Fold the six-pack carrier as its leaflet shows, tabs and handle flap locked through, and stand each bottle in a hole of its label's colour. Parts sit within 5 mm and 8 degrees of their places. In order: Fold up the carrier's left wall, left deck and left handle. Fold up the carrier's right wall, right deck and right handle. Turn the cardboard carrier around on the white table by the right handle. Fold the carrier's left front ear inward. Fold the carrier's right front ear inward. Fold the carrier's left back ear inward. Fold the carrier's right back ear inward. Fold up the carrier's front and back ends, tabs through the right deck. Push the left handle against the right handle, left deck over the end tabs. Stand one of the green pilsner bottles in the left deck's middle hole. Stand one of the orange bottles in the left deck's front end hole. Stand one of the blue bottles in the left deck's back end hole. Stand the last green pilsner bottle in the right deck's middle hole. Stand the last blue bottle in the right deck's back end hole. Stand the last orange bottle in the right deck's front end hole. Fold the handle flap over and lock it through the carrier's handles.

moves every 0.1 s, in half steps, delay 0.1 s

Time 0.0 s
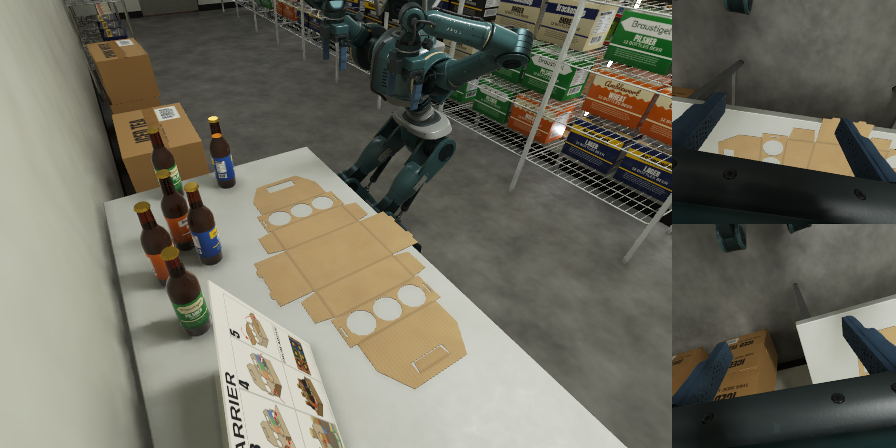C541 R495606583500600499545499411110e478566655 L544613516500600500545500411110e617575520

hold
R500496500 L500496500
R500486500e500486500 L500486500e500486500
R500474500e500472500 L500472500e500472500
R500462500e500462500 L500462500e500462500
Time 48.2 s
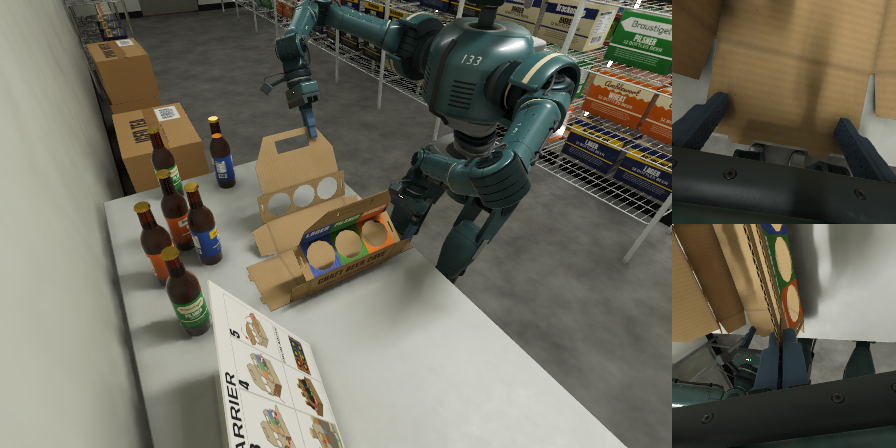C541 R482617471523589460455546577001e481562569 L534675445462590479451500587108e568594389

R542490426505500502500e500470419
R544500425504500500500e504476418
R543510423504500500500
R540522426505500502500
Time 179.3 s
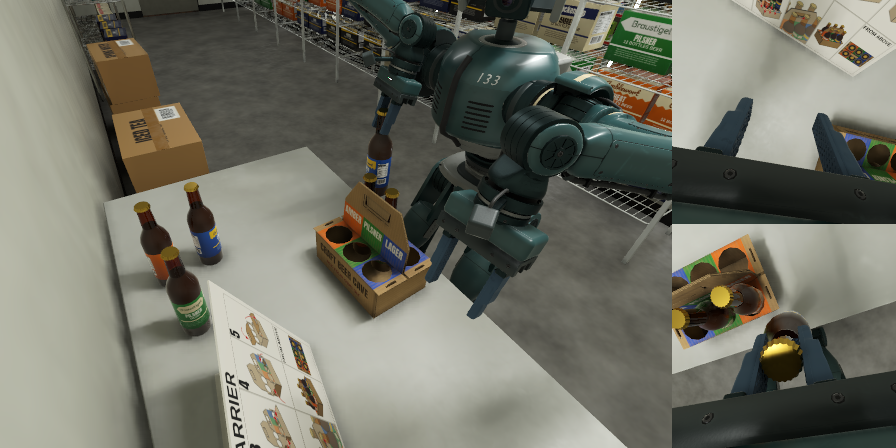C541 R525603453471595487459500591029e496532521 L534600329475595482441500581061e621564346

R599496456500494500500
R600496455500494500500
R577496465
R537498484
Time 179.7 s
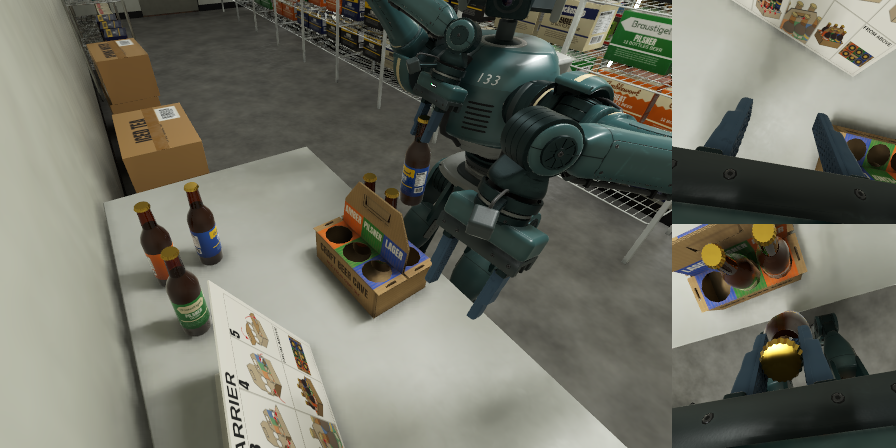C541 R546603444472595486454500589029e508525500 L534600329475595482441500581061e621564346

R507498497
hold
hold
hold
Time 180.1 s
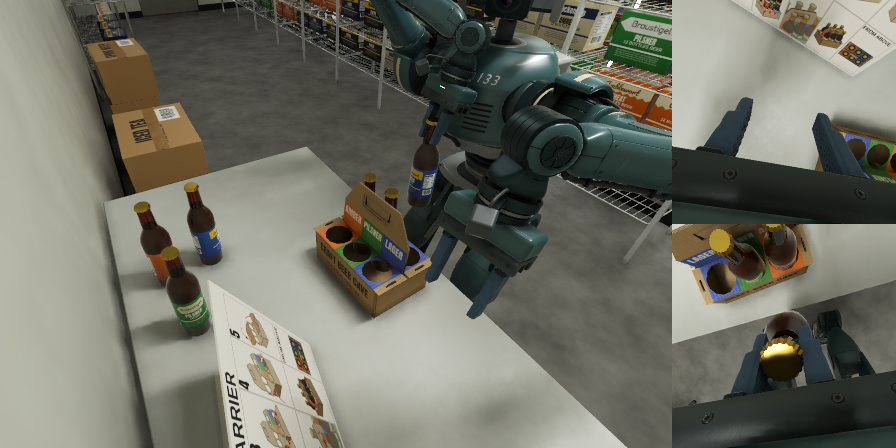C541 R549603443472595486454500589029e511524496 L534600329475595482441500581061e621564346

hold
R497496499
hold
hold
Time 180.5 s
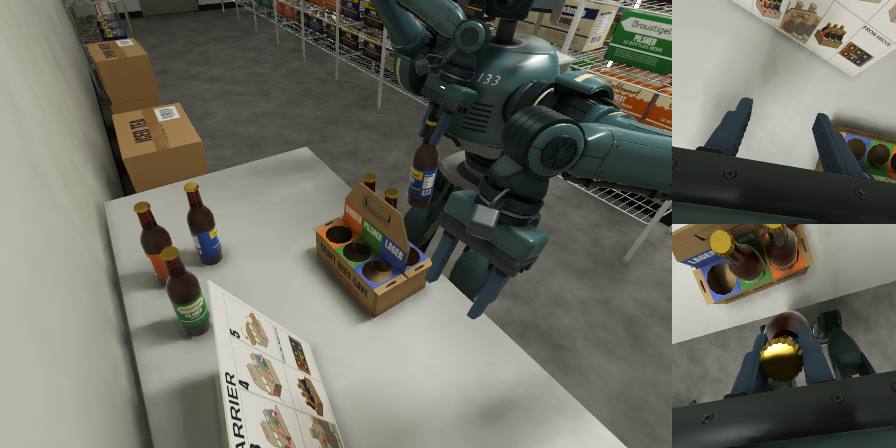C541 R548603443472595486454500589029e511524496 L534600329475595482441500581061e621564346

hold
B501502500
B504507500
B507514500
B511521500
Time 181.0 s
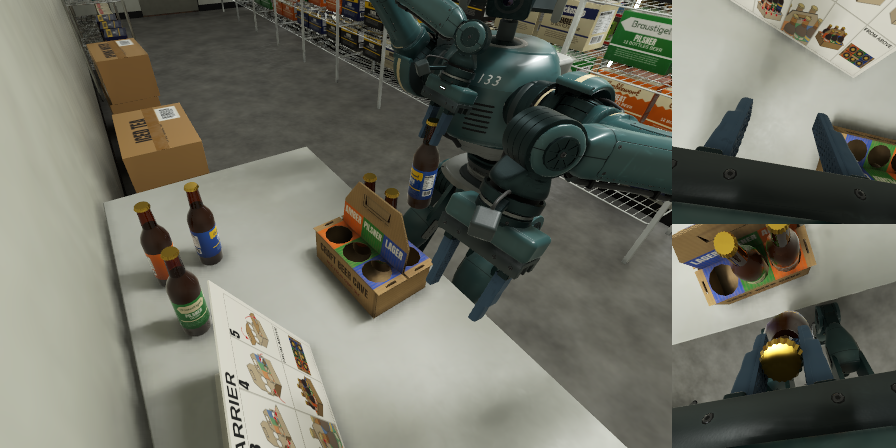C541 R548603441472595486454500589029e510524495 L534600327475595482441500581061e622564345

B514526500
B515530500
B516532500
B516532500
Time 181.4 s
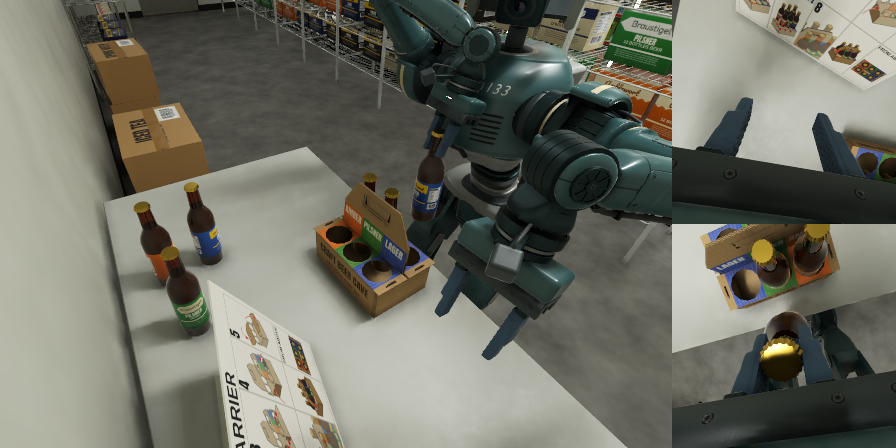C541 R549603427473595486454500589029e511524483 L535600313475595482441500581061e622564333

B516530500
B514527500
B511522500
B508516500
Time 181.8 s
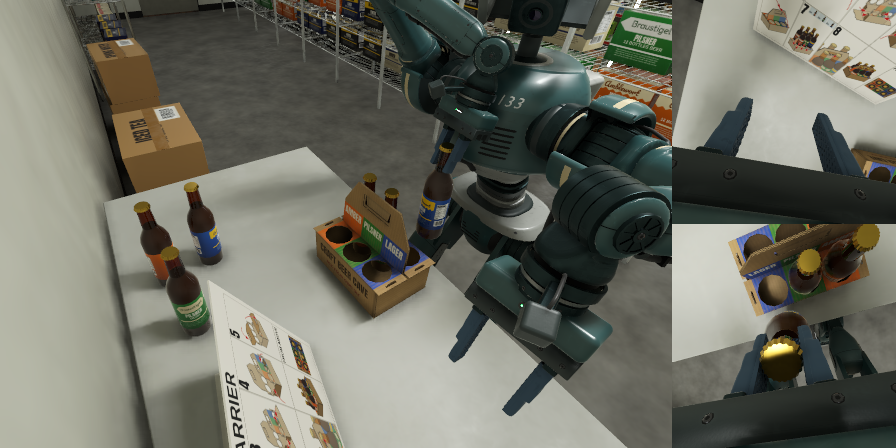C541 R550603412473595486454500589029e512524468 L536600299475595482441500581061e623564318

B504508500
hold
hold
hold
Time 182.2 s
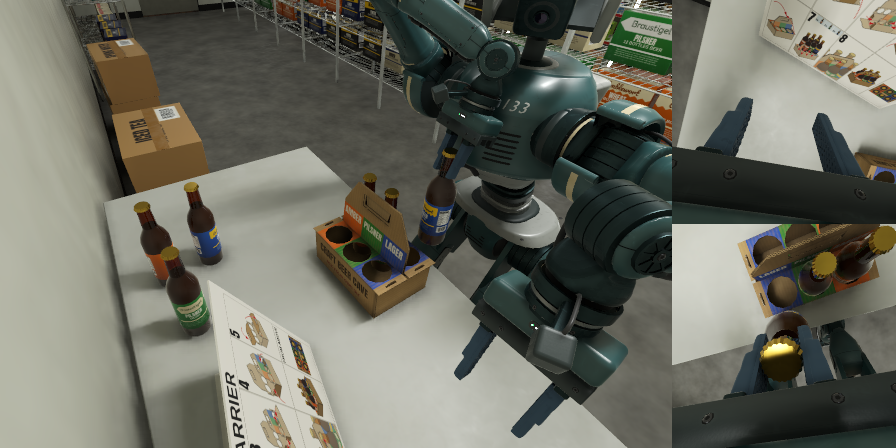C541 R550603409472595486454500589029e512524463 L536600295475595482441500581061e623564313

hold
hold
hold
hold
R493496490503488501500
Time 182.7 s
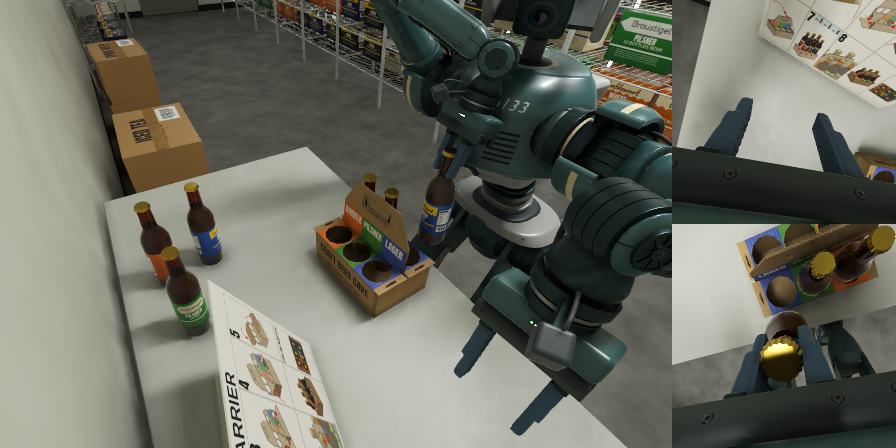C541 R550603409472595486454500589029e512524463 L536600295475595482441500581061e623564313

R484496478508476503500
R480496474508474503500
R479498472508474503500
R475500467509474505500
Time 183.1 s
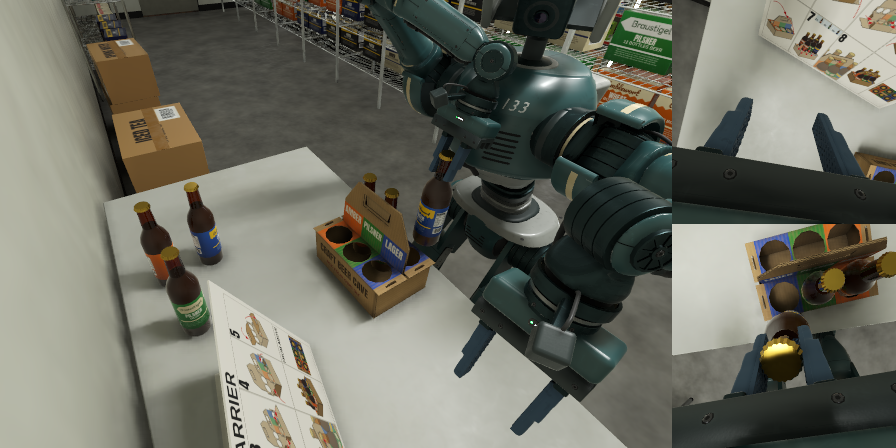C541 R547603405473595486442495582029e510526461 L536600295475595482441500581061e623564313

R472504464511476506500
R469510463510484504500
R471512467509492505500
R483506481504496505500
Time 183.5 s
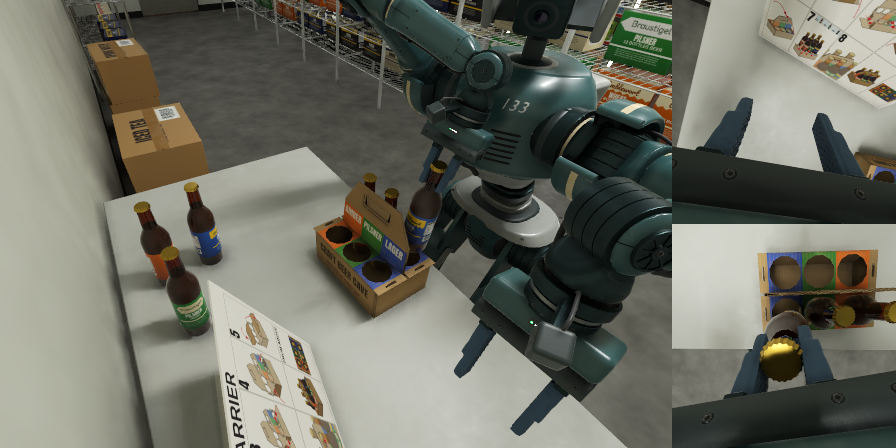C541 R541605398472595489430487570029e508531456 L536600295475595482441500581061e623564313

hold
R500496500500500500500
hold
R500498500
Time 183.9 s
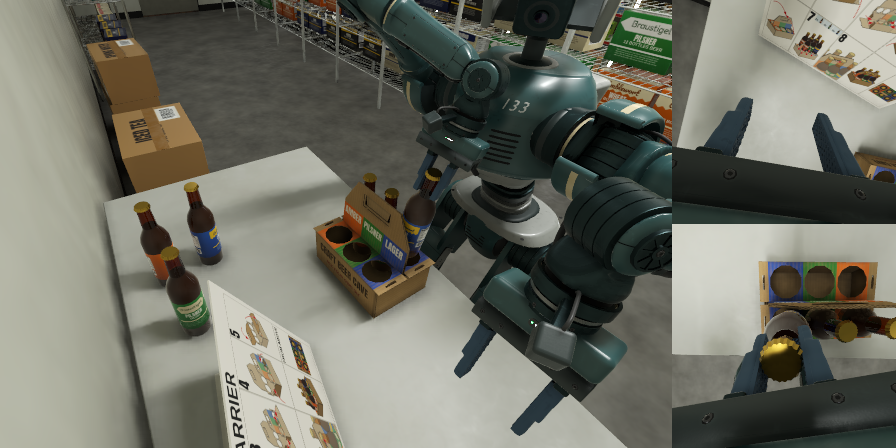C541 R539606395470595490429485568029e508532454 L536600295475595482441500581061e623564313

R500504500
R501510497
R503514497
R503512497
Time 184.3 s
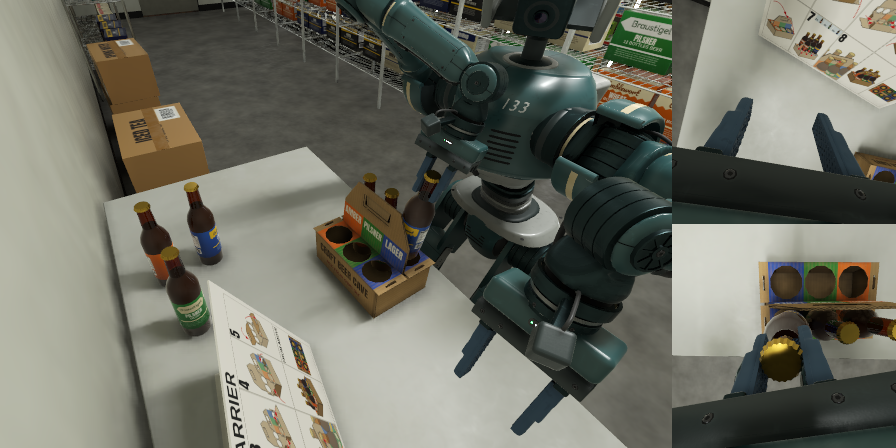C541 R538607395470595490429485569029e507533454 L536600295475595482441500581061e623564313

R504508494
R507508491
R506510493
R502512499
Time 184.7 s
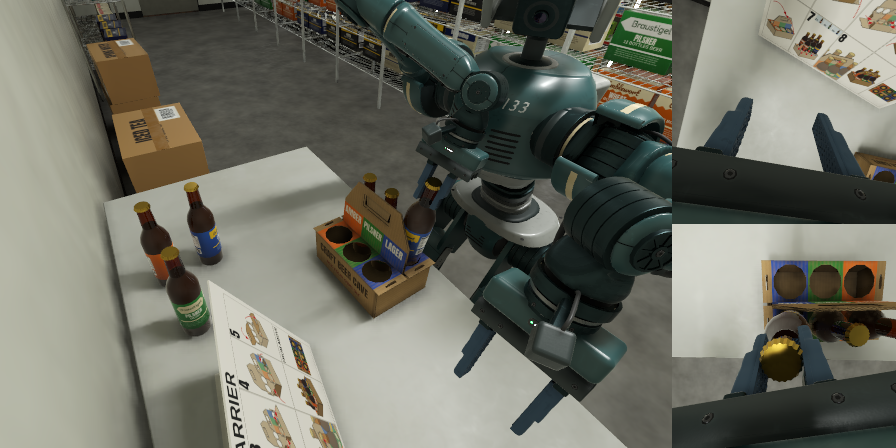C541 R539610393470595490429485569029e508534451 L536600295475595482441500581061e623564313

hold
hold
hold
hold
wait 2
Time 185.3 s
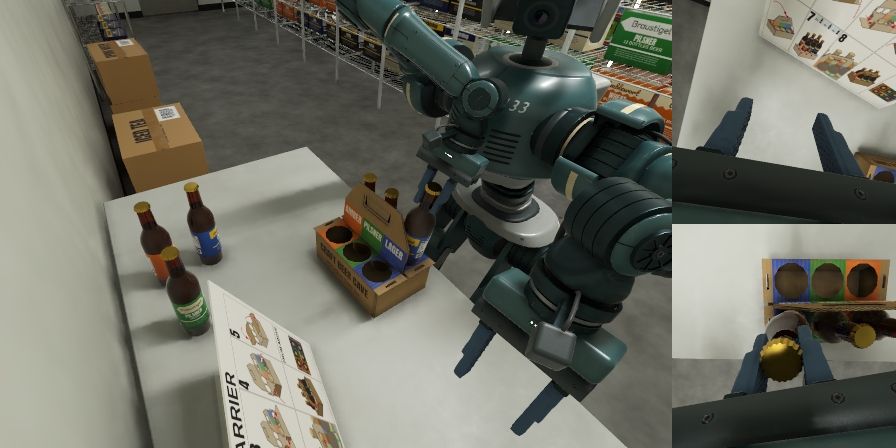C541 R539612393470595491429484569029e508535450 L536600295475595482441500581061e623564313

R503496501
hold
hold
R501498502
hold
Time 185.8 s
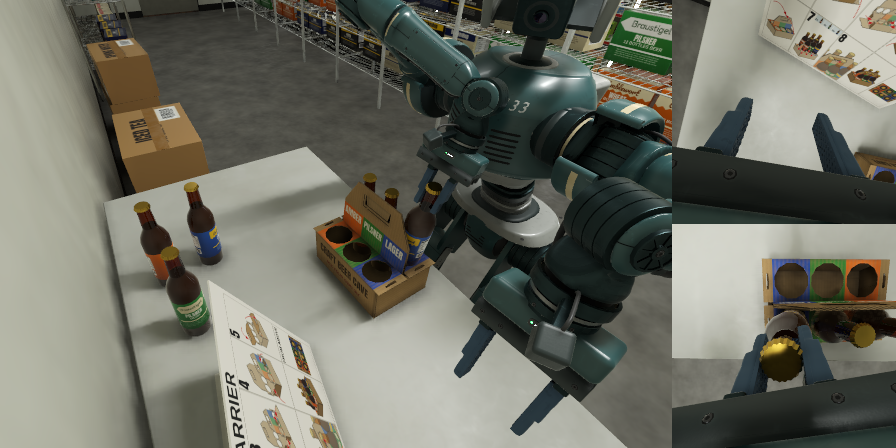C541 R539612393470595490429484569029e508534450 L536600295475595482441500581061e623564313

R496506506497502497500
R489520515492502492500
R483532522487500490500
R482538525486500488500
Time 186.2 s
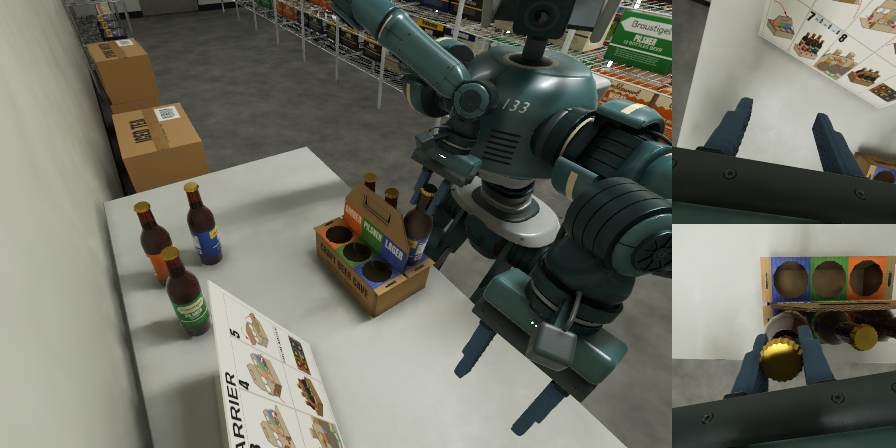C541 R538616395473595486429490570029e506535453 L536600295475595482441500581061e623564313

R487544521490500491500
R491550515494500496500
R495548509497500497500e492518492
R500538504e498514486
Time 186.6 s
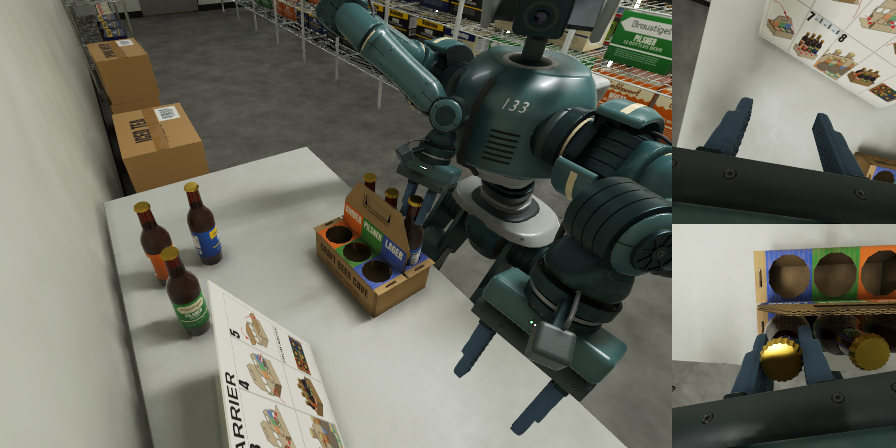C541 R535627399478595478429500570029e499540458 L536600295475595482441500581061e623564313

R501526502502500499517e501510487
hold
R501502502
hold
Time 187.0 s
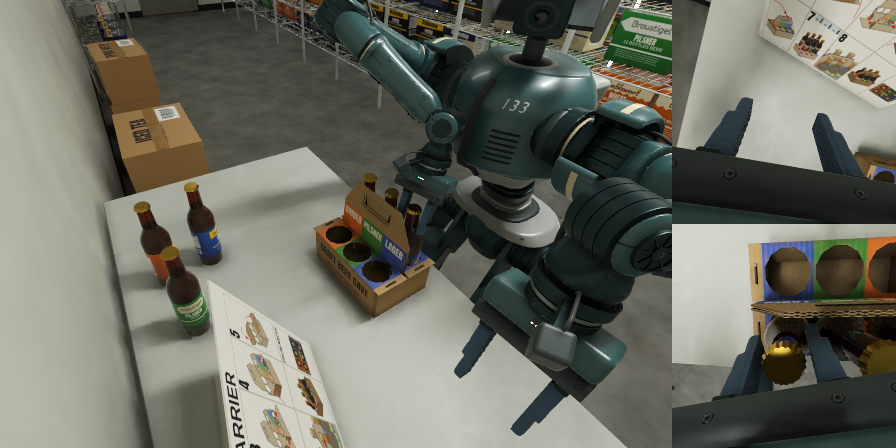C541 R535631399479595478428500570045e498542456 L536600295475595482441500581061e623564313

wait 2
R500500500
R500492500
R500454500
R495418498
